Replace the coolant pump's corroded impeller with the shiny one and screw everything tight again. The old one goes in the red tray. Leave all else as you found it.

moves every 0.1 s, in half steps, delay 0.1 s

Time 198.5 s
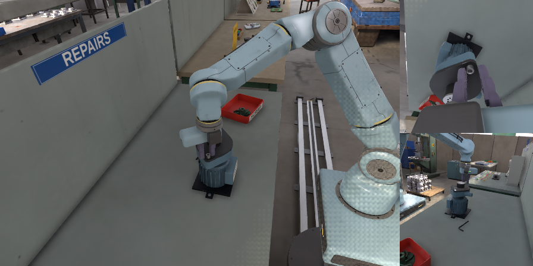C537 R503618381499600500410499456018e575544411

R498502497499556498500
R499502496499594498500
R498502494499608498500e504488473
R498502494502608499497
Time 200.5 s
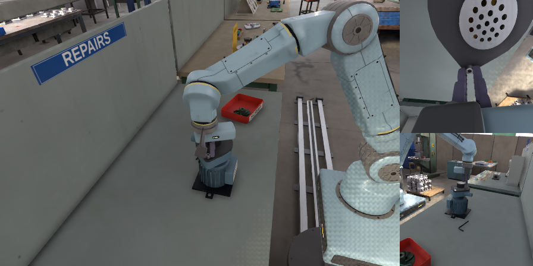C537 R500618381500600500599500489011e575537385

R500502507500608500500
R502502506500608500500
R502502506500608500500
R502502503500608500500e502498484
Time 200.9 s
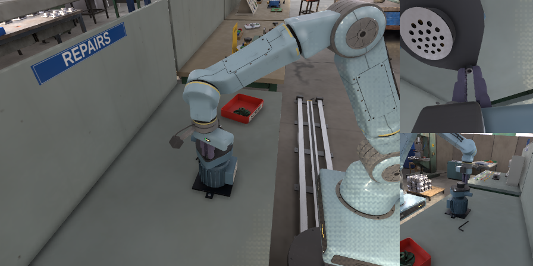C537 R500618382500600500561500421011e575537380

R504502502500606500500
R504502502500600500500
R503502501500568500500
R500502500500526500500
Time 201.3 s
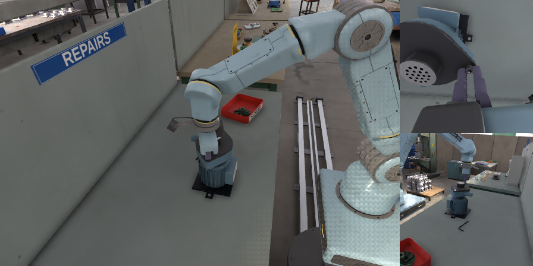C537 R501618382500600500490500401011e576536377

hold
hold
R498502501500498500510
R499502503500492500509
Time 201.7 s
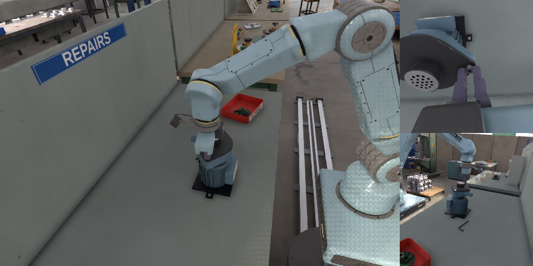C537 R501618382500600500484500401010e576536377

R496500505500456500500
R495498506500416500500
R492500503500396500500
R492500498500392500500
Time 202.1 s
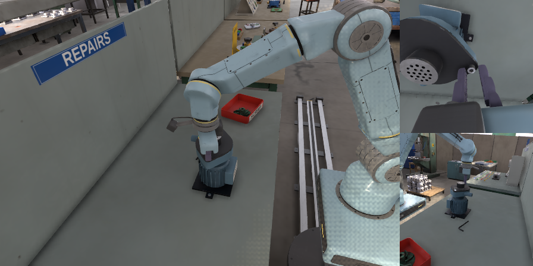C537 R500618383500600500527500404020e575537380

R493500493500392500500
R493502493500392500500e495504525
R496500493500390500500e496504527
R497500492498392501500
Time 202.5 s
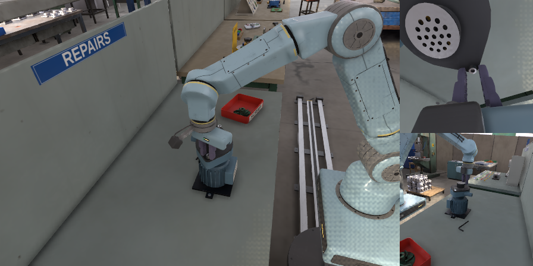C537 R499618382501600500589500455020e574538385

R499500488498390501500
R500500490501392502500
R503500493501390502500
R504500492500390500500
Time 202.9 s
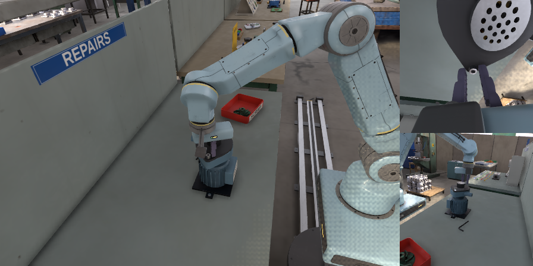C537 R499618380500600500593500536020e574538389

R505500494500392500500
R508500494501390502500e505502525
R509500496501392502500
R509500499500392500500
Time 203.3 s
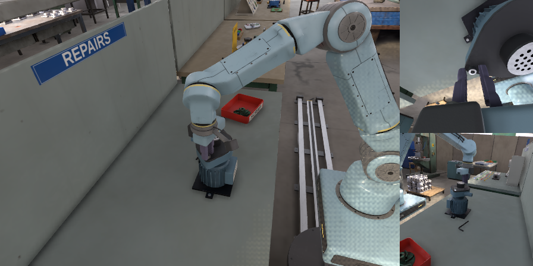C537 R500618379500600501537499593020e575539394

R509500499498392501500
R510500500498394501500
R509500503501396502500
R508500504501394502500
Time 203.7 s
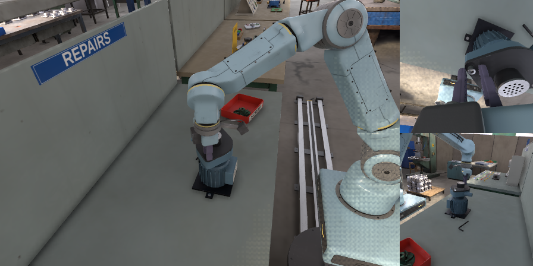C537 R502618379500600500457500591020e576539399

R504500507499396503500e501508533
R503500508498396501500e500510536
R504500509500398500500e500510532
R502500506501396502500e499512530
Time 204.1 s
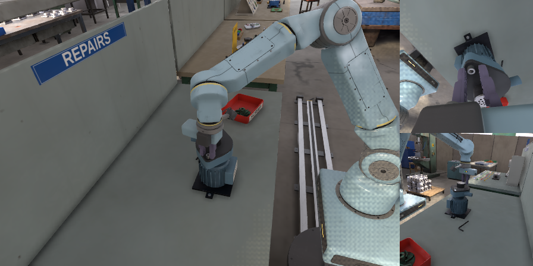C537 R503618380500600500406500533020e576541406

R497500507499396503500
R495500506500412500488
R495500503500454500500
R497500499500502500500
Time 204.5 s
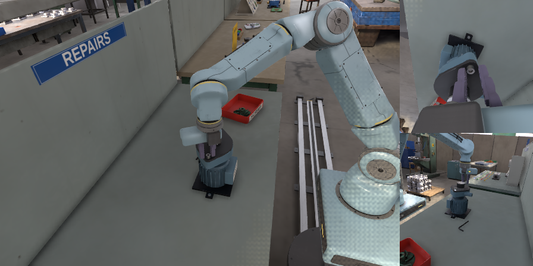C537 R503618381500600500406500466016e575544411

R499500496500558500500
R499500496500594500500
R498500494499604498497e502488474
R497500495499604498497
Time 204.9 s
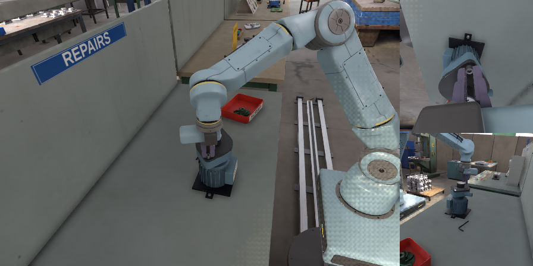C537 R503618381500600500400500503011e575542407

R497500495502606499497
R495502496502606499497
R493502497499606498500
R493502497499604498497e497498478
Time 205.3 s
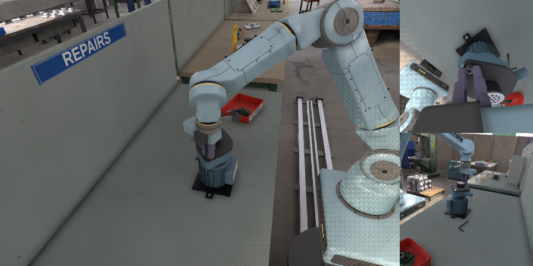C537 R502618380500600500433500574010e576540401

R492502498502606499500
R493502500502606499500
R491502501500606500500
R492502503500606500500
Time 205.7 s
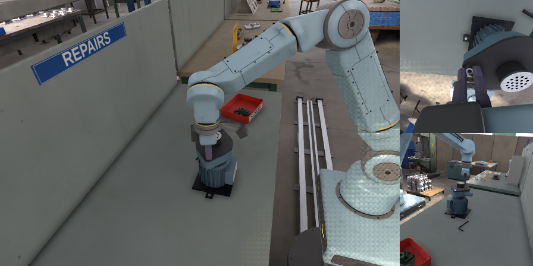C537 R501618379500600500517500599010e575538393

R492502503499606498500e494500485
R493502504499604498500e495500486
R495502506500606500500e496498483
R495502506502608499500
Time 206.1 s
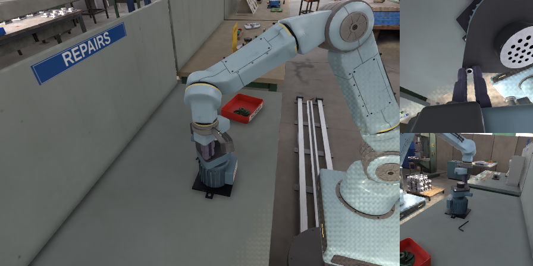C537 R500618380500600500577500564011e575538391

R497502507502606499500
R497502507500606500500
R497502507500606500500
R500502507500606500500
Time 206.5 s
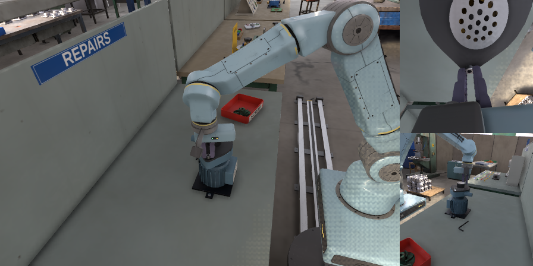C537 R500618381500600500598500478011e575537385

R502502506500606500500
R502502506500606500500
R502502503500606500500e503498486
R502502503500606500500
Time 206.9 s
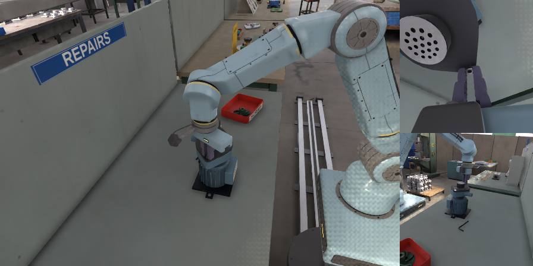C537 R500618382500600500560500420011e575537381

R504502502500606500500
R503502501500602500500
R503502501500566500500
R500502500500524500500
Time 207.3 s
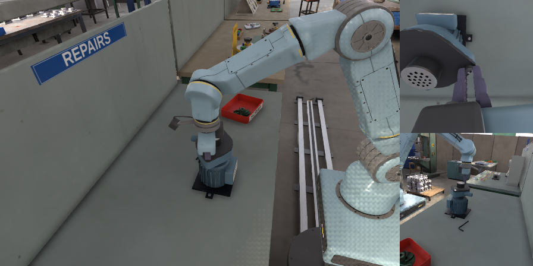C537 R502618382500600500479500402011e576536377

hold
hold
R498502501500500500510
R499500503500492500509
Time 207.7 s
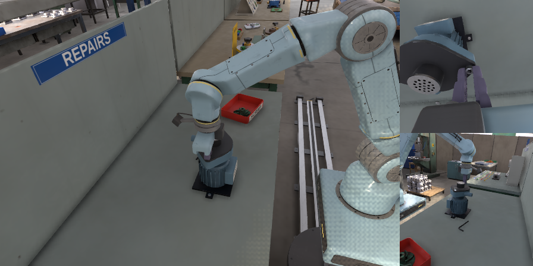C537 R502618382500600500474500403011e576536376

R496500505500456500500
R495500506500416500500
R493500504500396500500
R492500498500392500500
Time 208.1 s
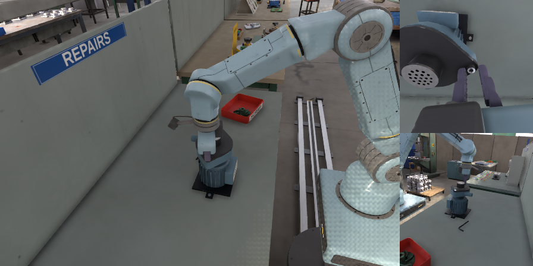C537 R501618383500600500517500401020e575537380

R492500496500392500500
R493502493500390500500e494506526
R496500493500392500500e496504527
R496500493500392500500e496504522
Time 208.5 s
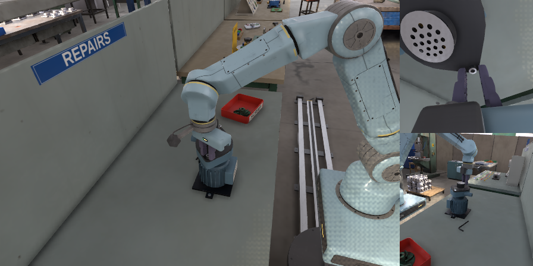C537 R499618382500600500584499446020e574538385

R498500489498392501500
R500500490498392501500
R502500492501390502500
R503500491501390502500
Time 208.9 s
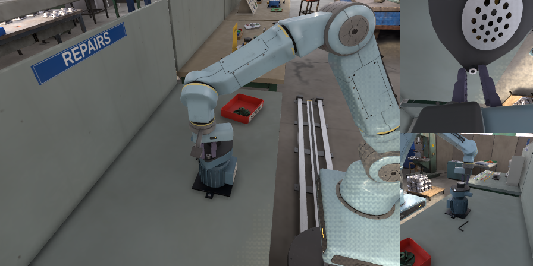C537 R499618380500600500597500526020e574538389

R504500492500392500500
R507500496500392500500
R509500496501390502500e505502525
R509500496499390503500
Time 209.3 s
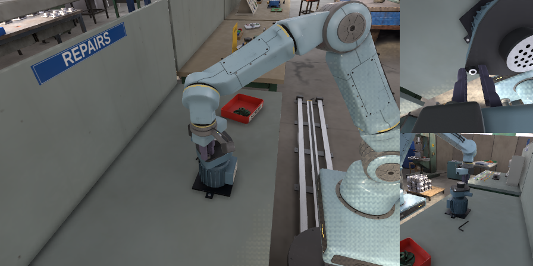C537 R500618379500600500546500589020e574539393

R509500499498392501500
R508500502500392500500
R509500503501394502500
R508500504501394502500
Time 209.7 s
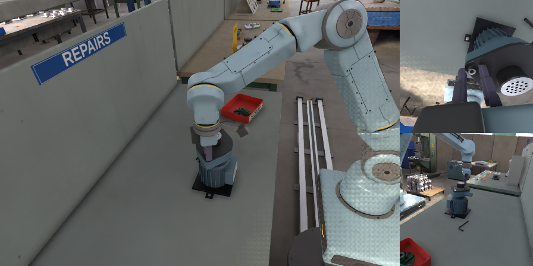C537 R502618379500600500466500594020e576539398

R506500505501394502500e502506532
R504500507498396501500
R506500508498396501500
R503500508501396502500
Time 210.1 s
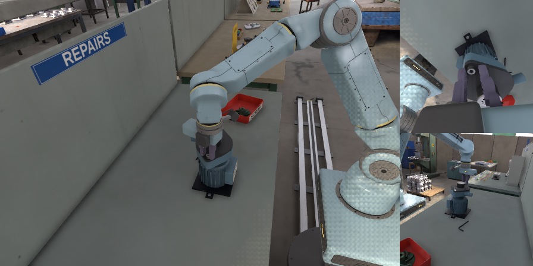C537 R503618380500600500408500540020e576541405

R497500507501398502500
R495500506500416500480
R495500503500456500500
hold
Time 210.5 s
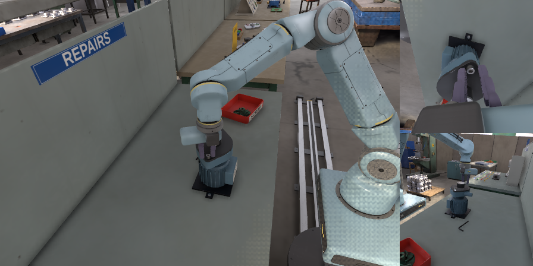C537 R503619381500600500402500479016e575543409

hold
hold
hold
R499500498500546500500
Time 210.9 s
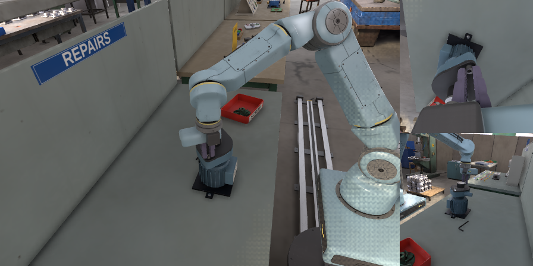C537 R502618381500600500404500473010e575543410

R499500496499590498500e504492481
R499500496499604498500
R497500495500606500500
R497500495502608499500
